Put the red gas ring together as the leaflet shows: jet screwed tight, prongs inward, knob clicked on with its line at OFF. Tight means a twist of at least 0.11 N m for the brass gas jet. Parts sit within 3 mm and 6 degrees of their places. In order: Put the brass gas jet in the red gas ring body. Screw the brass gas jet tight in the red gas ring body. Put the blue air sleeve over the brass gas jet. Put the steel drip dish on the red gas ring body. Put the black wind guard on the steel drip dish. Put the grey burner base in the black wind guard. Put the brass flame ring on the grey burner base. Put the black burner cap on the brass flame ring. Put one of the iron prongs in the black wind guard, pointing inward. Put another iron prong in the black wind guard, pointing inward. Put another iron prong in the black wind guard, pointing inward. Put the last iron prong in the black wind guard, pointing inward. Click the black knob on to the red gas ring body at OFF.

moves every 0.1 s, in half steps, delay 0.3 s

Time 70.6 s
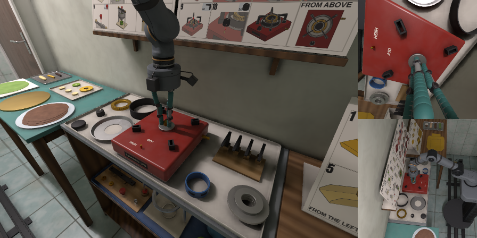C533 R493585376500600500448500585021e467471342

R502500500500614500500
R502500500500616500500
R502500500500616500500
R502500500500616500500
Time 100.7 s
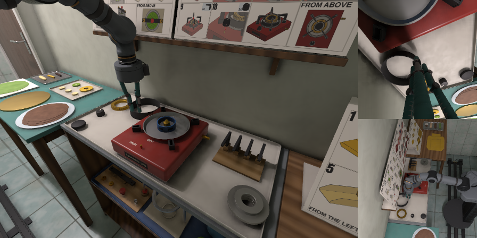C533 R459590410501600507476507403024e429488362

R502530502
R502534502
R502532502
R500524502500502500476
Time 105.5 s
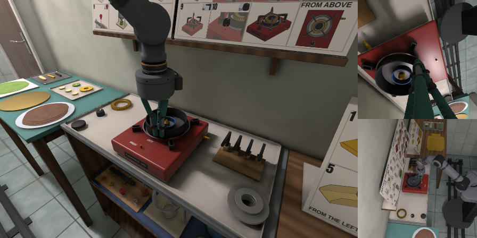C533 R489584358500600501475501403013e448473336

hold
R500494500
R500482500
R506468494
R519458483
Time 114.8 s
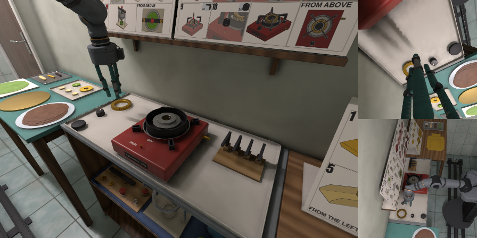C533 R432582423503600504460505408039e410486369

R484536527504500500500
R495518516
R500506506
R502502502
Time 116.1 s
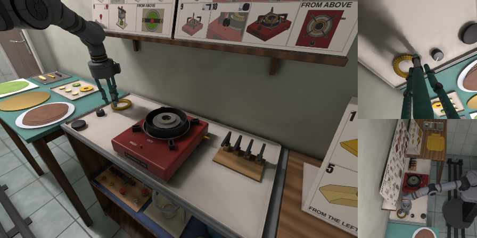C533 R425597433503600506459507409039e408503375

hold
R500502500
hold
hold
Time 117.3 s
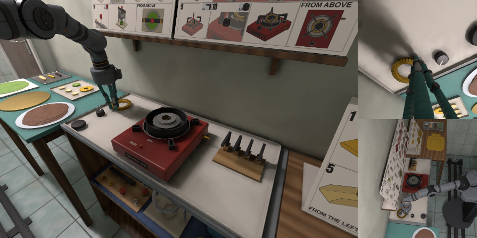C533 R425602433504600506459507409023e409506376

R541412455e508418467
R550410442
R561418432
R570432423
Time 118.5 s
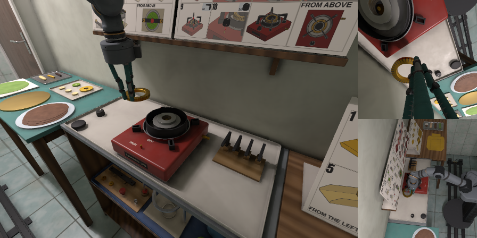C533 R462571394503600507459508409023e427468348

R574498417e547498457
R561498430e539500465
R541504455
R522508478
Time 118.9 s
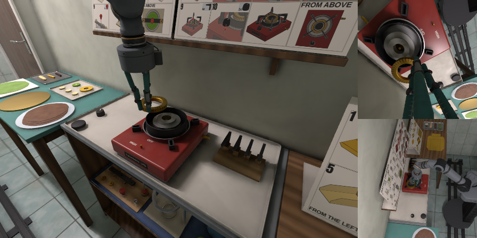C533 R480571374503600507459508409023e438467338

R509508491
R502506498
hold
hold
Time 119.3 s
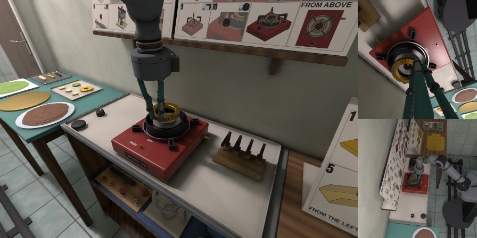C533 R488572365503600507459507409023e442467335

hold
R500504500
R502512500500500498500
R502516500
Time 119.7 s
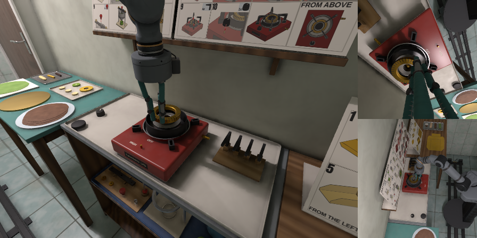C533 R488573365503600506459507409023e443468335

R500516502
R500514502
R500512502500500500500
R498508500
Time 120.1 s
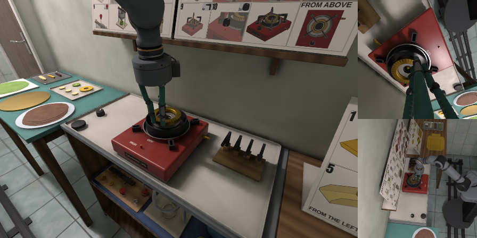C533 R489576365504600506459507409023e443470336

hold
hold
R500500500500500500514
R500500500500500500512
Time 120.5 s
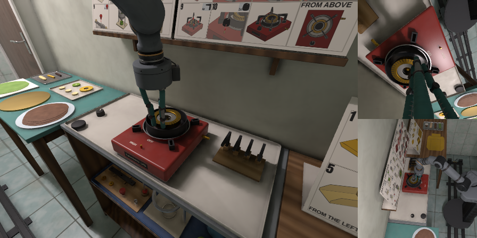C533 R489578365504600506459507409023e444471337

hold
hold
hold
hold
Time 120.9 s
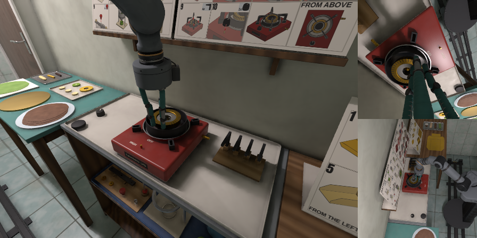C533 R489578365504600506459507409035e444471337

R500494500
R498480500
R479474507500496500536
R449480516498490500500
R418488528496486500500
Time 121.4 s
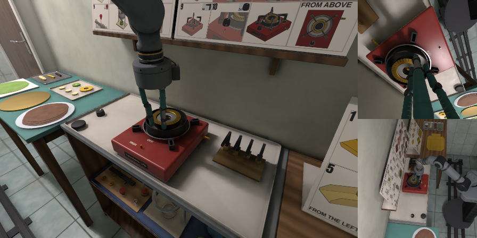C533 R488576365504600506459507409035e443470336

R397494539496480500500
R387498542498478502500
R385500542498478502500
R387500542496478500500
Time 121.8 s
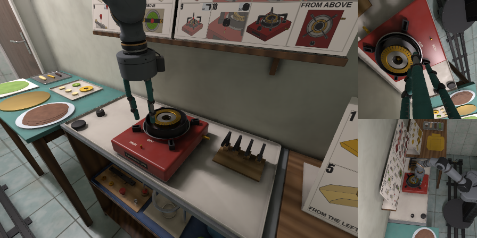C533 R472573371504600505469506405060e431465339

R382502543496478502500
R382502543498478502500e426500519
R385500542498478502500e427504517
R387506542498478502500
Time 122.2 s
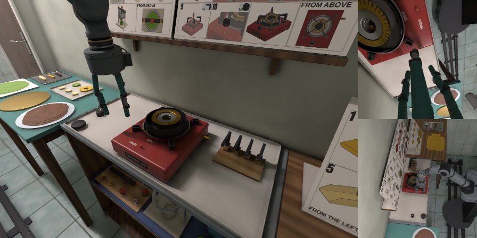C533 R446573380503600503486504401071e415462343

R389520542498478502500
R393540540498478502500
R403560537498482502500
R415570532500484502500
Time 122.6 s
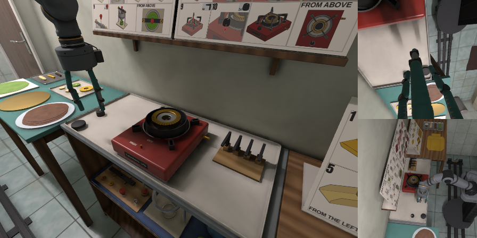C533 R421575390502600502503502400071e399464348

R432570525500486502500
R451556518502490502500
R471536512502494502500
R485520507
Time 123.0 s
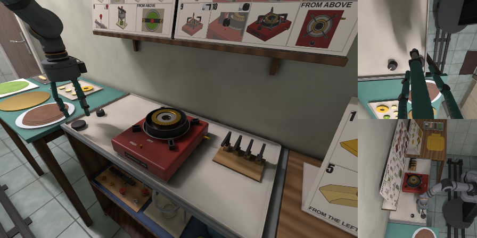C533 R401590397501600499516499401071e389474357

hold
hold
R500500500
R500500500
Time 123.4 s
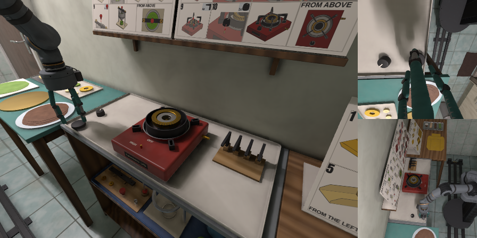C533 R397595398500600500518500402071e387478359

R500506500
R500518500
R500526500
R502528500
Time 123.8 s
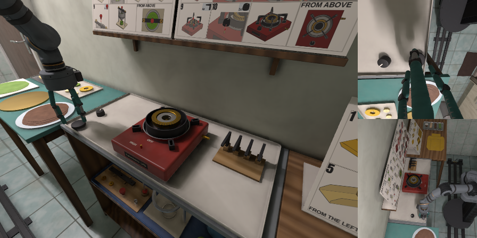C533 R397596398500600500518500402071e387479359

R502522500500500500460
R500510500500500500460
R500500500500500500460
R500500500500500500460
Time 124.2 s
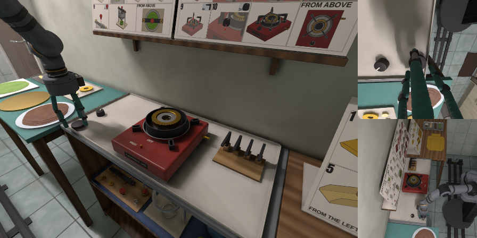C533 R397601398500600500518500402070e388483361

R500500500500500500460
R500500500500500500490
R500500500500500500490
R500500500500500500490
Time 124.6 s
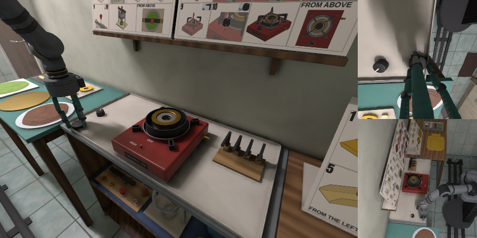C533 R397601398500600500518500402054e388483361

R500494500
R500482500
R508464499
R523444494
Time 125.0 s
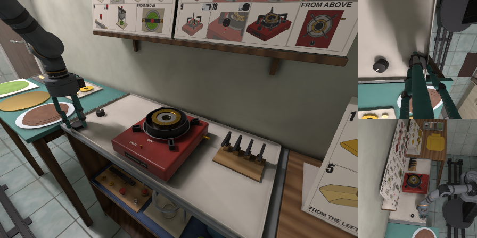C533 R397601398500600500518500402053e388482361

R543426489500502500500
R561414486500504500500e529444464
R573416483498504500500
R584426480498504500500
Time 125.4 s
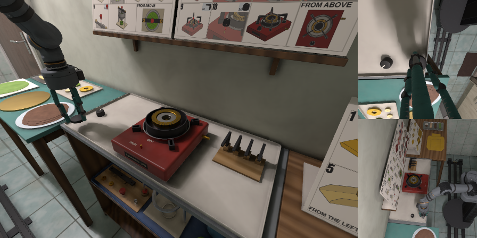C533 R402589397500600501518501402053e390473357

R596442479498506500500
R606462476500506500500
R614478474500506500500
R614492472500506500500
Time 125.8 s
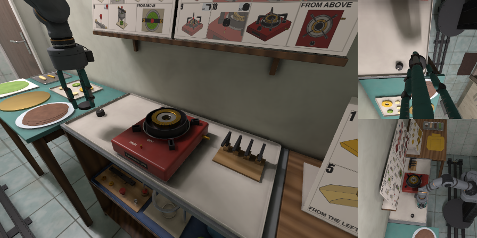C533 R420573393500600500514500401053e400464350

R614498474500506500500
R614500474500506500500
R614500474500506498500
R614500474500506498500e569522489
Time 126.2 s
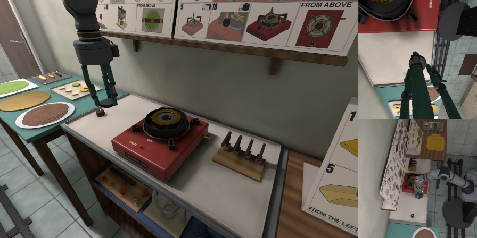C533 R446570387500600500510500400053e416463348

R614498474500506498500
R612500474500506498500
R604500476502506500500
R592500479502504500500
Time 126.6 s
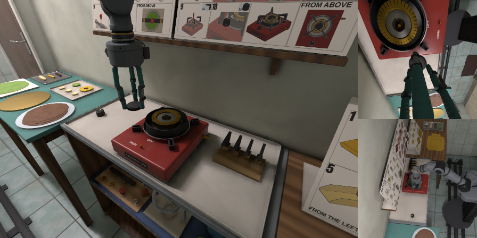C533 R471570381500600500505500400053e433467346

R569502483502504498500
R539506491
R516508497
R504508500
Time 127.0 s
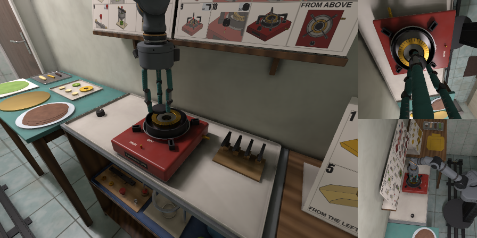C533 R491570376500600500502500400053e448472344

hold
hold
hold
R500506500498500500500
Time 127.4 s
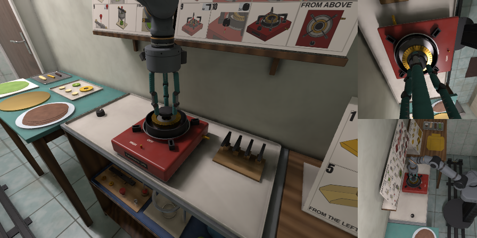C533 R493572376501600501501501400053e450473344

R500514498
R500516498
R500514500
R498512500
R498512502
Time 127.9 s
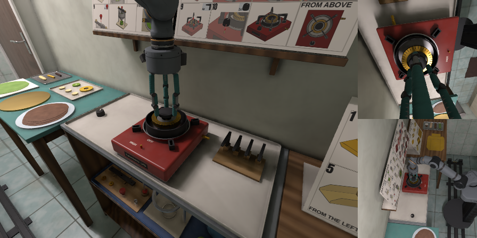C533 R494574376501600500501500400053e450475345

hold
R500502500500500502500
hold
hold
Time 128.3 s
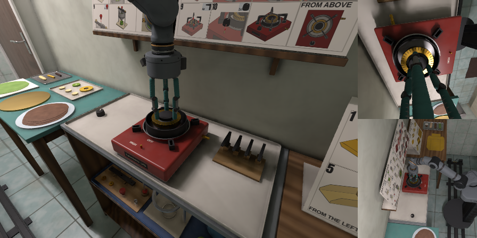C533 R493577376501600500501500400053e450476345

R500500500500500500515
R500500500500500500513
hold
R500500500
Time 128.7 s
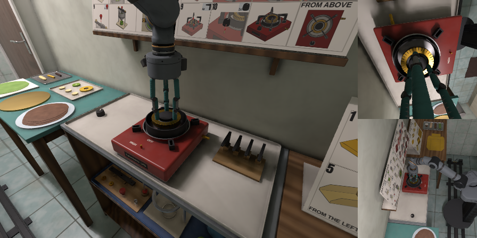C533 R493577376500600500501500400053e451476345

R500498500
R500490500
R504480498500500500462
R521474490504500498500
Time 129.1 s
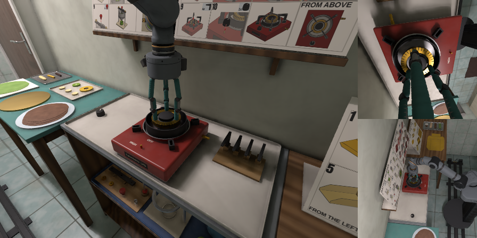C533 R493577376500600500501500400066e451476345

R546474479506502496500
R573484467511504493500
R593496461513504491500
R604502454515504491500
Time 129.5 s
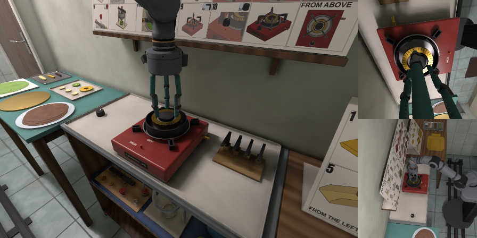C533 R496572375501600502501502400052e453473342

R604506456515504491500e553526456
R600518455515506491500e551532456
R593530459515506491500
R581534464513504493500
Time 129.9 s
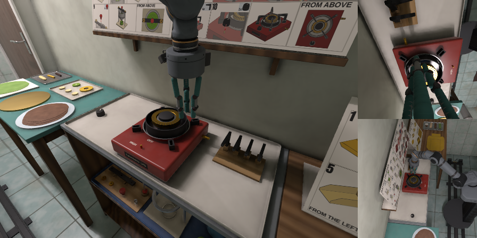C533 R517571366507599511498511401028e464476333

R566532473511502493500
R546522481508502495500
R525512490
R510504497502500496500
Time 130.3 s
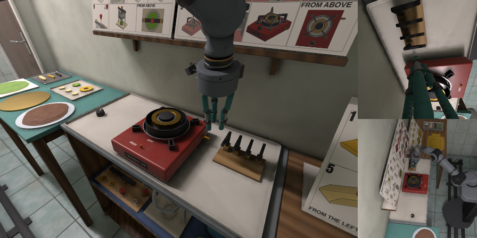C533 R536578357513597520496520402028e476484325

R502502500
hold
hold
R504510502500502500500
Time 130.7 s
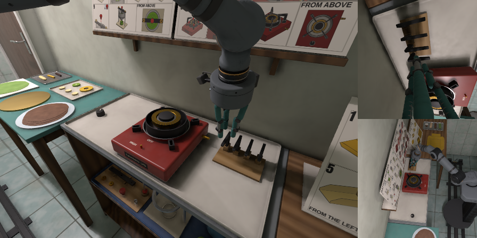C533 R542580355515596523496524403028e478486323

R506520504502502500500
R507528509502502500500
R507534511
R505530508
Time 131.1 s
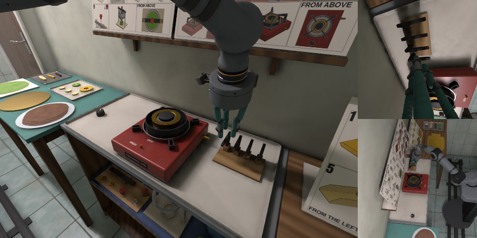C533 R542581355516596523495524403028e478488323

R504522504500500500472
R502510502
hold
R500500502
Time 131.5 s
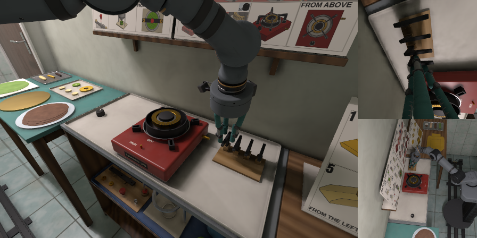C533 R543588357515596523494524403028e481493324

hold
hold
hold
hold
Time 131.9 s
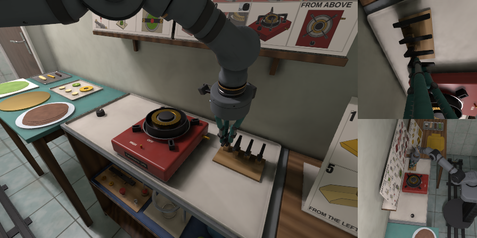C533 R543589357515596523494524403015e481493325

R500498500
R500488500
R498472500
R494450498500498500500
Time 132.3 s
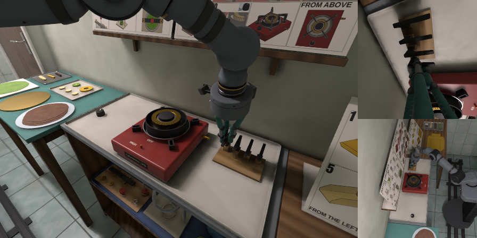C533 R543589357516596523494524403014e480493325

R486432497498492500500
R472414494494482500500
R457404491490468499500
R436408497486450501500
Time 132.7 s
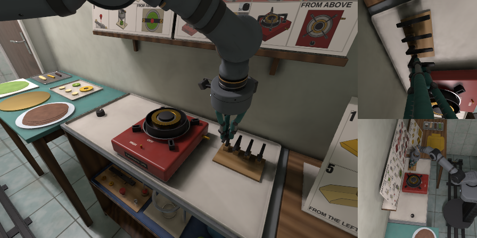C533 R542581357515596523496524403014e478486324

R420422502482434501500
R413446510480422503500e454454519
R409470515480416505500
R408488517483414507500
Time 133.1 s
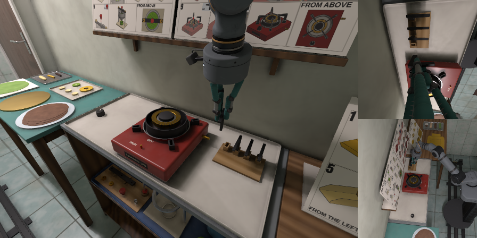C533 R531561356511598520526516405014e468469324

R408498517485414509500
R410500517487414511500
R408500519491412513500
R408502519495412516500
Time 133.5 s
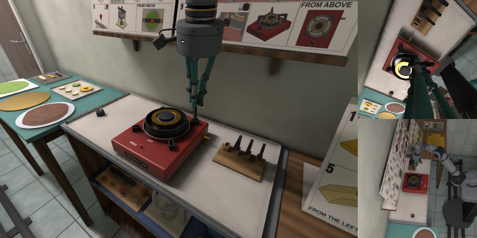C533 R511555359499600509578506437014e460463330

R408504519497412518500
R414512524499414520500
R420522526501418520500
R434540531503428520500
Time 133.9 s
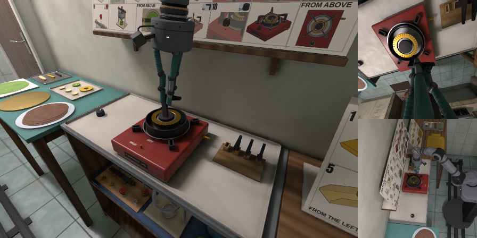C533 R491555363488599499599512498014e454460336

R454550531505446516500
R474544522505466512500
R489528511504484506500
R496516504502494502500
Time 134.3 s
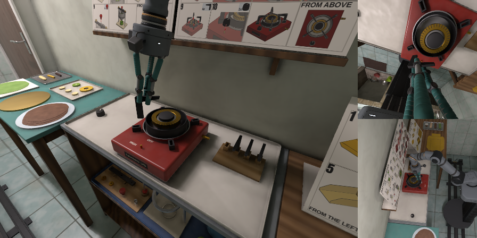C533 R475562370477597488581526553014e453465344

R498508502
hold
hold
hold
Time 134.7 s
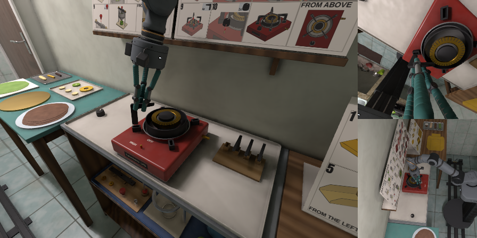C533 R472568372474596487573528563014e454468347

R500506498502500498500
R498512496502498498500
R498510498
R500506500
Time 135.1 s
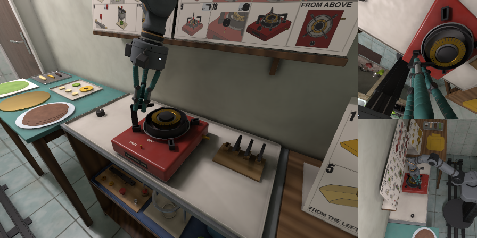C533 R472569372475596488573527563014e454468346

R504504504
R506502506
R505502508
R505504508
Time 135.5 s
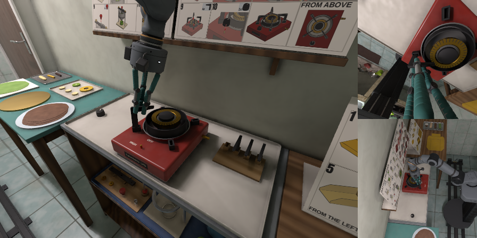C533 R472570372475596487572527563014e454469347

R502506500504500498500e494502498
R500510494510500497500
R499516490514500497500
R499516490512500497500
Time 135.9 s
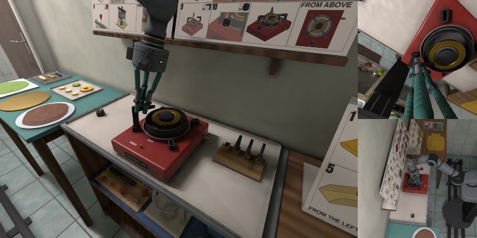C533 R473571373474596488572527564014e455470347

R500514494506500498500
R500510498502500500500
hold
hold
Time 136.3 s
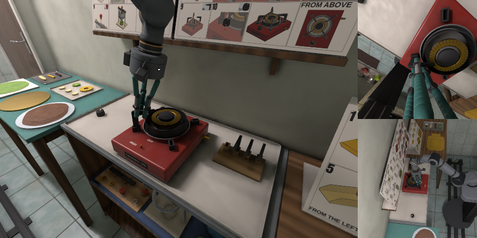C533 R472574371476597497573520566014e454468344

hold
R500500498500500500514
R500500500500500500512
hold
R500500500
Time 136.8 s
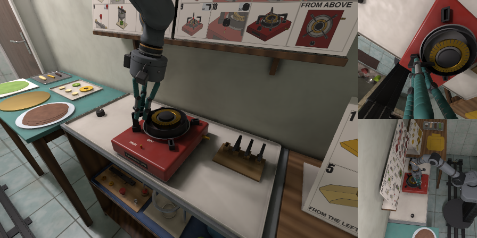C533 R472575371476597497573520566014e454468344

hold
hold
R502494500
R504482500
